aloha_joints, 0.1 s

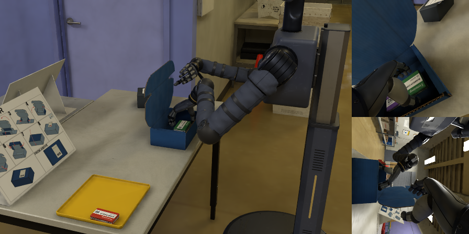R joints 29 34 -18 81 127 -81 -135, 544 -149 946, 49 80 -34, -67 60 44, 60, tips 15 9 124, 21 84 125, 4 84 125, -13 86 122, -28 87 109. L joints 40 15 -67 107 8 -95 68, 482 -6 800, -1 0 -100, -100 -2 1, 74, tips 15 -2 125, 21 -91 126, 3 -91 126, -13 -91 122, -28 -93 108. Torso joints 665. Base. Camera -48 1661 1572, 30 -87 -39, -95 -32 1
[0.692, 0.264, -1.161, 1.865, 0.148, -1.652, 1.194, 0.77, 0.015, -0.002, 0.125, 0.021, -0.091, 0.126, 0.003, -0.091, 0.126, -0.013, -0.091, 0.122, -0.028, -0.093, 0.108, 0.507, 0.597, -0.309, 1.415, 2.211, -1.418, -2.350, 0.63, 0.015, 0.009, 0.124, 0.021, 0.084, 0.125, 0.004, 0.084, 0.125, -0.013, 0.086, 0.122, -0.028, 0.087, 0.109, 0.665, 0.000, 0.000, 0.000]

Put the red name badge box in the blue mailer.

[0.743, 0.258, -1.142, 1.928, 0.198, -1.742, 1.191, 0.77, 0.015, -0.003, 0.125, 0.021, -0.091, 0.126, 0.004, -0.091, 0.126, -0.013, -0.091, 0.122, -0.028, -0.093, 0.108, 0.506, 0.597, -0.308, 1.415, 2.212, -1.418, -2.350, 0.63, 0.015, 0.009, 0.124, 0.021, 0.084, 0.125, 0.004, 0.084, 0.125, -0.013, 0.086, 0.122, -0.028, 0.087, 0.109, 0.665, 0.000, 0.000, 0.000]
